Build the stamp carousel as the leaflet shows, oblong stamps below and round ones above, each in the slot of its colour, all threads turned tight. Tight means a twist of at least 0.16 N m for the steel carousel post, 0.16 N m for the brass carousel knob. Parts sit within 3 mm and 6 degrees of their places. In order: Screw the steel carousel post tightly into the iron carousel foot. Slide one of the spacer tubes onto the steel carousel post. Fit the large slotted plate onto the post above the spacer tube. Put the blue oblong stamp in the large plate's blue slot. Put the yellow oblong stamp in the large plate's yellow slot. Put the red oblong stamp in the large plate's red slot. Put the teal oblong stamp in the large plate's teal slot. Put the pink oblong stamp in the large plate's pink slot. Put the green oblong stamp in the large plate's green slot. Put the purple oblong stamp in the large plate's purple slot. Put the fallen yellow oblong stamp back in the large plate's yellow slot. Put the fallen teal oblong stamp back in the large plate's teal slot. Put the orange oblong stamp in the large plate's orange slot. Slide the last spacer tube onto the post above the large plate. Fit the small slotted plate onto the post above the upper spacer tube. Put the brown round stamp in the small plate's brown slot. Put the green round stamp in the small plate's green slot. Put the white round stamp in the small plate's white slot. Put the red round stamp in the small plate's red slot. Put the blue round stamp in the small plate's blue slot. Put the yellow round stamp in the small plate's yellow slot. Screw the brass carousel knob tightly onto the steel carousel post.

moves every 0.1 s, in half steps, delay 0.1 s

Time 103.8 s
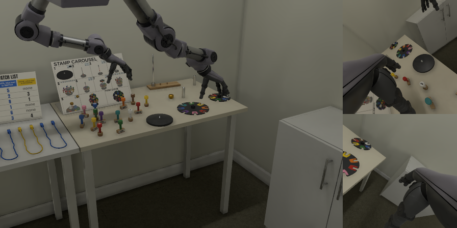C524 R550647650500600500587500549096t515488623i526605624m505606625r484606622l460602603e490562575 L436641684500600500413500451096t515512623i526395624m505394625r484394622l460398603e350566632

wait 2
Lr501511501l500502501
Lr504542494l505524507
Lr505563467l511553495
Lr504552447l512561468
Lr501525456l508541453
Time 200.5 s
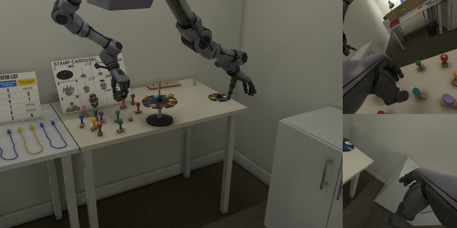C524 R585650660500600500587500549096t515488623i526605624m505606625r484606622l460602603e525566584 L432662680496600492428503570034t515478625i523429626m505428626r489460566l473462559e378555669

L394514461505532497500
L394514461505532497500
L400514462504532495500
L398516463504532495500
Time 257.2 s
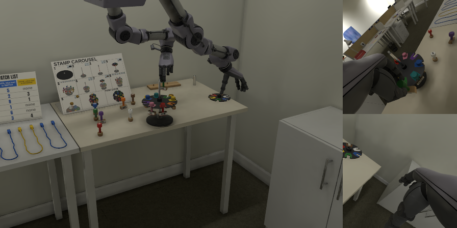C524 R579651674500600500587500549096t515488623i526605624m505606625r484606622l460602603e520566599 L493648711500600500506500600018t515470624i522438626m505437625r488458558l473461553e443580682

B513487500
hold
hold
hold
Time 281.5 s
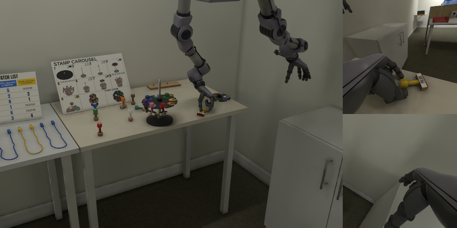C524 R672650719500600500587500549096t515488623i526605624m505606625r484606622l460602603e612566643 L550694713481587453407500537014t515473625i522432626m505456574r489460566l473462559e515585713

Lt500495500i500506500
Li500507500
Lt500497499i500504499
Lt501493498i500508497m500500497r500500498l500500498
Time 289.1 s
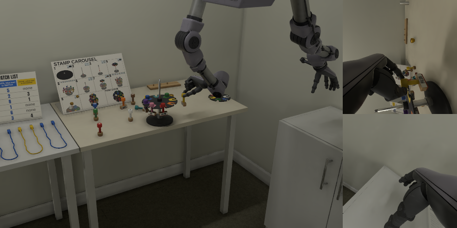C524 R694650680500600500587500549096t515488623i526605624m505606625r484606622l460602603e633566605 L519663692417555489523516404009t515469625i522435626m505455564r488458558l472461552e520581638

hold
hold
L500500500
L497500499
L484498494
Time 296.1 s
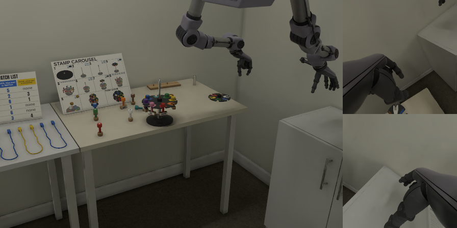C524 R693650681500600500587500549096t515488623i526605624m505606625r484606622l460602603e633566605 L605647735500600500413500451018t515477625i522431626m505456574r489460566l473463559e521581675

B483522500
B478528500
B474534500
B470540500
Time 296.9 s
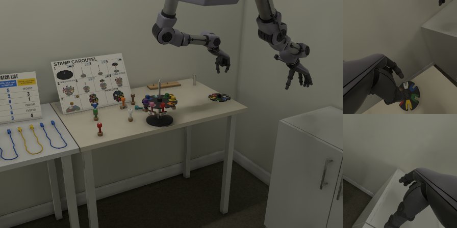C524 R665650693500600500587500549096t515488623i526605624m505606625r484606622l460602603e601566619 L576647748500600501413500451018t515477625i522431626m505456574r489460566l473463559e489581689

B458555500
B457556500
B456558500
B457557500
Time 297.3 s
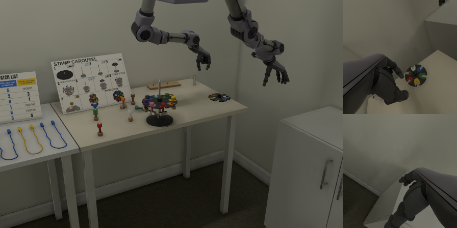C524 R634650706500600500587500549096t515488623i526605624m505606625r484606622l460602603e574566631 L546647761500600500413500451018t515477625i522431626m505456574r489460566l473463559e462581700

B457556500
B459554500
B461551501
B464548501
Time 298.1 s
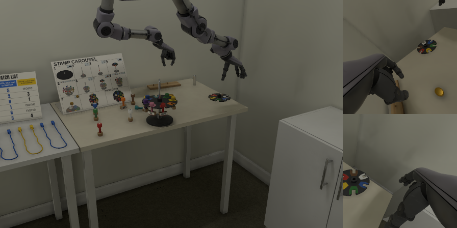C524 R584650728500600500587500549096t515488623i526605624m505606625r484606622l460602603e524566653 L495647782500600500413500451018t515477625i522431626m505456574r489460566l473463559e412581722

B483522500
B488515500
B494509500
hold
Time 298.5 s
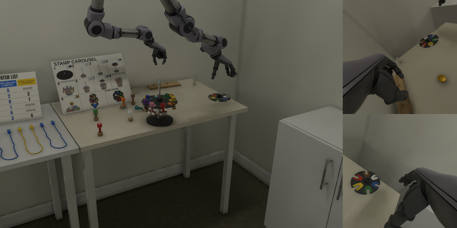C524 R573651733500600500587500549096t515488623i526605624m505606625r484606622l460602603e513566658 L484647788500600501413500451018t515477625i522431626m505456574r489460566l473463559e401581727

hold
hold
hold
hold
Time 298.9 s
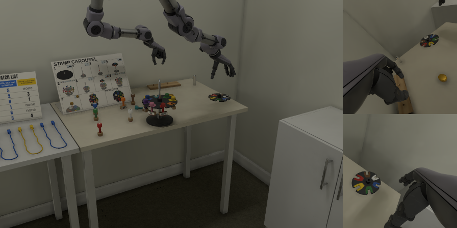C524 R572650734500600500587500549096t515488623i526605624m505606625r484606622l460602603e512566658 L484647788500600500413500451018t515477625i522431626m505456574r489460566l473463559e400581727

L492506488503510498500
L486512474505520497500
L476518463507530496500
L476518458508536495500
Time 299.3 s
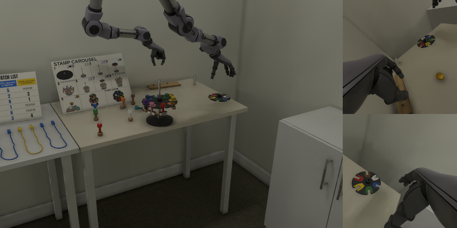C524 R572650734500600500587500549096t515488623i526605624m505606625r484606622l460602603e512566658 L482649785501600502410502457018t515477625i522431626m505456574r489460566l473463559e398581726

L473518458510538494500
L473520453510538494500
L474520455510536494500
L473522453510538494500
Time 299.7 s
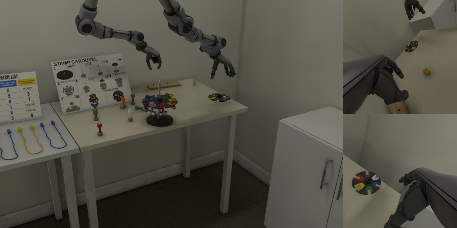C524 R572650734500600500587500549096t515488623i526605624m505606625r484606622l460602603e512566658 L477653776507599509402508483018t515477625i522431626m505456574r489460566l473463559e389578724

L472520456508538495500
L473520458508538495500
L473520458510538494500
L471522455511538495500
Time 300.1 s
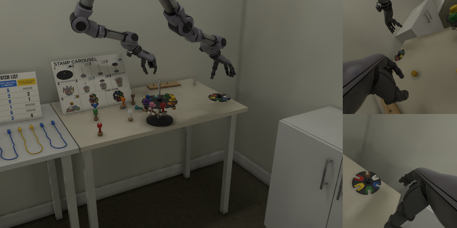C524 R572650734500600500587500549096t515488623i526605624m505606625r484606622l460602603e512566658 L471657767514598513402513512018t515477625i522431626m505456574r489460566l473463559e383575723

L472520456510538496500
L472520456508538495500
L473520458510538494500
L472522456510538494500
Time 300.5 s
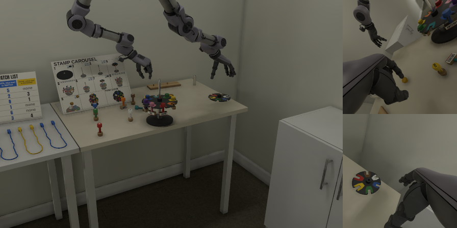C524 R572650734500600500587500549096t515488623i526605624m505606625r484606622l460602603e512566658 L465661757522596516409514540018t515477625i522431626m505456574r489460566l473463559e379573723

L474522455508538495500
L472520456508540495500
L473520458508538495500
L473520458511538495500
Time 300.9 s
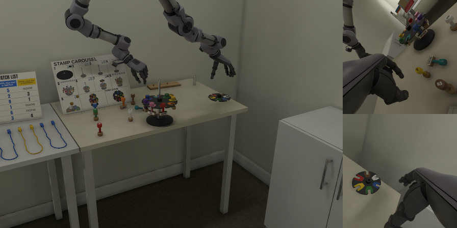C524 R572650734500600500587500549096t515488623i526605624m505606625r484606622l460602603e512566658 L460666748531594516425514564018t515477625i522431626m505456574r489460566l473463559e377572722

L472522456511538495500
L473522458508538495500
L473522458508538495500
L473520458511538495500
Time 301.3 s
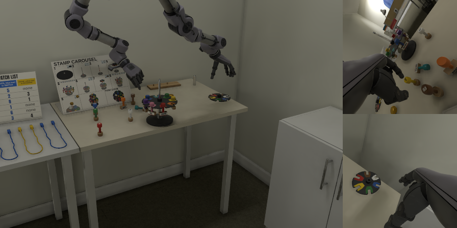C524 R572650734500600500587500549096t515488623i526605624m505606625r484606622l460602603e512566658 L455670740538592514443511581018t515477625i522431626m505456574r489460566l473463559e378573719

L472522456511538495500
L473520458508538495500
L473520458508538495500
L474520460510536496500
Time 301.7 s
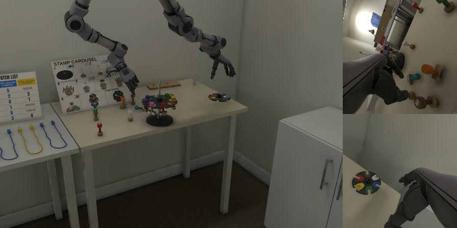C524 R572650734500600500587500549096t515488623i526605624m505606625r484606622l460602603e512566658 L449674730545589509468506595018t515477625i522431626m505456574r489460566l473463559e379574715

L477518465508532497500
L484514475506524498500
L491506487503512498500
L498502494502504499500
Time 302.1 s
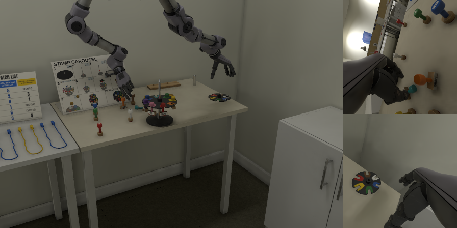C524 R572650734500600500587500549096t515488623i526605624m505606625r484606622l460602603e512566658 L444678722550587502495500600018t515477625i522431626m505456574r489460566l473463559e381575710

hold
hold
hold
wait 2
L501500502
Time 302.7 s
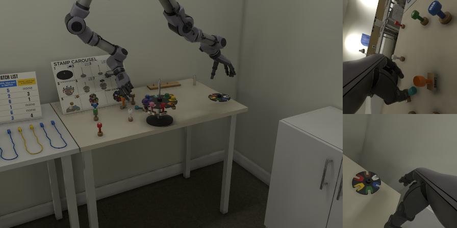C524 R572650734500600500587500549096t515488623i526605624m505606625r484606622l460602603e512566658 L444678721550587502497500600018t515477625i522431626m505456574r489460566l473463559e381575710

hold
hold
hold
L511518498500498500500
L522536498
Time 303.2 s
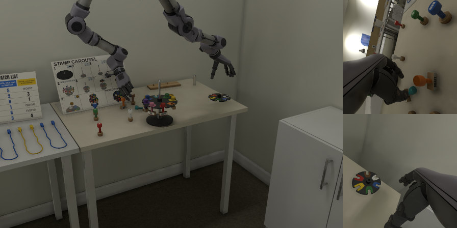C524 R572650734500600500587500549096t515488623i526605624m505606625r484606622l460602603e512566658 L444678721550587502497500600018t515477625i522431626m505456574r489460566l473463559e381575710

L532548498498496501500
L529548501
L522540500
L514528500
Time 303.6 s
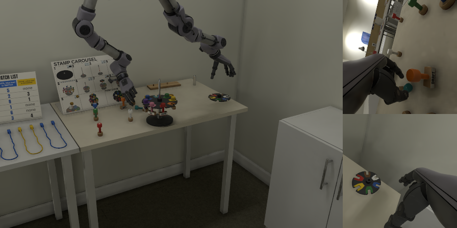C524 R572650734500600500587500549096t515488623i526605624m505606625r484606622l460602603e512566658 L449687721550587502494501600018t515477625i522431626m505456574r489460566l473463559e392580711

L512522500
L513520501
L508512502
hold
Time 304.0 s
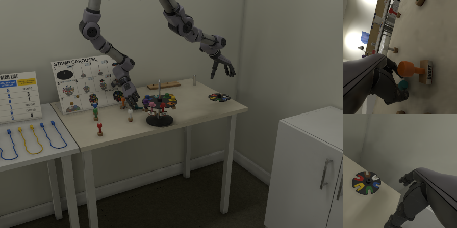C524 R572650734500600500587500549096t515488623i526605624m505606625r484606622l460602603e512566658 L452693721550587502494501600018t515477625i522431626m505456574r489460566l473463559e399583712

hold
Lt500497500i500501500
Lt500494500i500505500
Lt500494500
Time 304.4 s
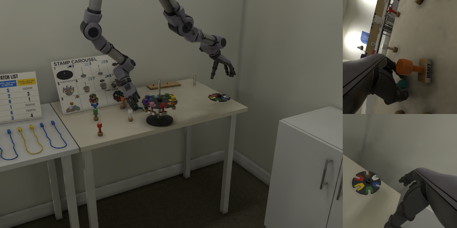C524 R572650734500600500587500549096t515488623i526605624m505606625r484606622l460602603e512566658 L453693721550587502494500600018t515476625i522431626m505456574r489460566l473463559e400583712

Lt500494500i500505500
Lt500495500i500505500
Lt500498499i500502499
Lt500494498i499506498m500500499r500500499l500500499
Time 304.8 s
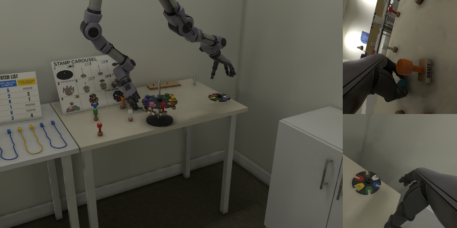C524 R572650734500600500587500549096t515488623i526605624m505606625r484606622l460602603e512566658 L453693721550587502494500600010t515471625i522435626m505456574r489460566l473463559e399583712

Lt501493497i500507497m500500497r500500497l500500497
Lt501492498
Lm500500497r500500497
Lm500500497r500500497l500500498
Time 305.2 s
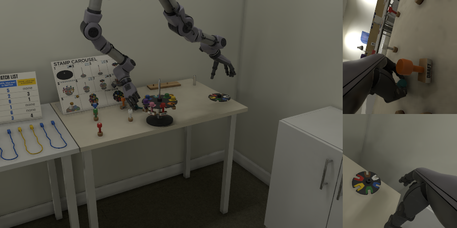C524 R572650734500600500587500549096t515488623i526605624m505606625r484606622l460602603e512566658 L453693721550587502494500600009t515470624i522436625m505456571r489460563l473462557e399583712

Lm500500497l500500498
Lm500500497r500500497l500500498
L500496500
L500482500m500500497r500499498l500499498
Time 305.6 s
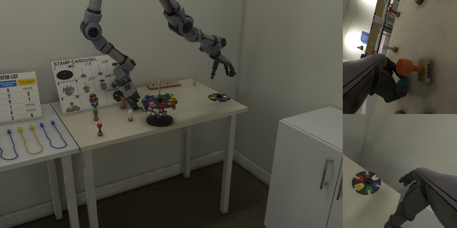C524 R572650734500600500587500549096t515488623i526605624m505606625r484606622l460602603e512566658 L453693721550587502494500600009t515470624i522436625m505456568r489460560l473463554e399583712

L499466498500498500500
L503466498495494503500
L508474497491490508500m500499499r500499499l500499499
L514482500486484511500
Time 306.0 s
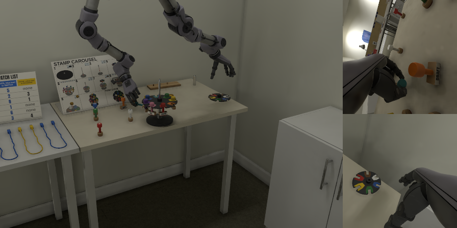C524 R572651734500600500587500549096t515488623i526605624m505606625r484606622l460602603e512566658 L453687721548588502492503600009t515470624i522436625m505456565r488459558l473462553e394582710

L515484498482478516500
L516486499479474518500
L519486497477474520500
L518486498477474517500
